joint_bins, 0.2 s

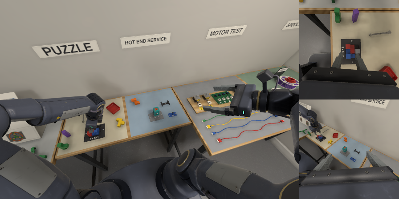R joints 53 -30 -11 114 43 88 68, 258 -342 345, 71 47 -52, 61 -79 12, 110. L joints -17 27 -1 113 130 -62 132, 412 220 96, 5 40 -91, 99 -12 0, 39. Torso joints 500. Base. Camera 46 -22 670, 63 -18 -76, -27 -96 0

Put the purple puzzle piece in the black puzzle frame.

128 128 128 128 128 128 128 255 145 108 128 143 109 150 78 91 128 128 128 128
